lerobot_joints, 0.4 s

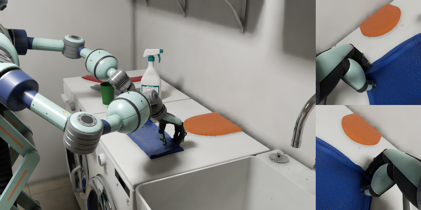R joints 54 52 -61 96 -135 62 -139, 624 -288 34, 1 0 -100, 100 6 1, 29, tips 15 25 124, 21 69 125, 4 69 125, -13 69 121. L joints 83 7 -101 81 45 -72 88, 613 -55 33, 1 0 -100, -100 -5 -1, 28, tips 15 -25 124, 21 -68 126, 4 -68 125, -12 -68 121. Torso joints 417. Camera 66 -1330 656, 40 83 -37, 90 -43 2
{"right_j1.pos": 54.5, "right_j2.pos": 51.6, "right_j3.pos": -60.6, "right_j4.pos": 96.1, "right_j5.pos": -135.0, "right_j6.pos": 61.8, "right_j7.pos": -139.2, "right_grip.pos": 30, "right_thumb_x.pos": 15.1, "right_thumb_y.pos": 25.0, "right_thumb_z.pos": 124.4, "right_index_x.pos": 21.2, "right_index_y.pos": 68.7, "right_index_z.pos": 125.0, "right_middle_x.pos": 4.3, "right_middle_y.pos": 68.7, "right_middle_z.pos": 125.4, "right_ring_x.pos": -12.8, "right_ring_y.pos": 68.8, "right_ring_z.pos": 121.2, "left_j1.pos": 82.7, "left_j2.pos": 7.2, "left_j3.pos": -101.1, "left_j4.pos": 80.7, "left_j5.pos": 45.3, "left_j6.pos": -72.3, "left_j7.pos": 88.4, "left_grip.pos": 30, "left_thumb_x.pos": 15.3, "left_thumb_y.pos": -24.8, "left_thumb_z.pos": 124.3, "left_index_x.pos": 20.9, "left_index_y.pos": -68.4, "left_index_z.pos": 125.6, "left_middle_x.pos": 3.7, "left_middle_y.pos": -68.2, "left_middle_z.pos": 125.4, "left_ring_x.pos": -12.2, "left_ring_y.pos": -68.4, "left_ring_z.pos": 121.3, "t1.pos": 417.4}

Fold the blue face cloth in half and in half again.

{"right_j1.pos": 56.2, "right_j2.pos": 49.0, "right_j3.pos": -60.9, "right_j4.pos": 91.3, "right_j5.pos": -134.1, "right_j6.pos": 61.2, "right_j7.pos": -141.7, "right_grip.pos": 29, "right_thumb_x.pos": 15.1, "right_thumb_y.pos": 24.5, "right_thumb_z.pos": 124.2, "right_index_x.pos": 21.3, "right_index_y.pos": 68.8, "right_index_z.pos": 124.9, "right_middle_x.pos": 4.1, "right_middle_y.pos": 68.8, "right_middle_z.pos": 125.4, "right_ring_x.pos": -12.5, "right_ring_y.pos": 68.3, "right_ring_z.pos": 121.1, "left_j1.pos": 82.5, "left_j2.pos": 6.2, "left_j3.pos": -100.4, "left_j4.pos": 76.0, "left_j5.pos": 46.2, "left_j6.pos": -70.2, "left_j7.pos": 85.1, "left_grip.pos": 29, "left_thumb_x.pos": 15.3, "left_thumb_y.pos": -25.4, "left_thumb_z.pos": 124.4, "left_index_x.pos": 20.7, "left_index_y.pos": -67.7, "left_index_z.pos": 125.5, "left_middle_x.pos": 3.7, "left_middle_y.pos": -68.3, "left_middle_z.pos": 125.4, "left_ring_x.pos": -12.1, "left_ring_y.pos": -68.5, "left_ring_z.pos": 121.3, "t1.pos": 417.4}
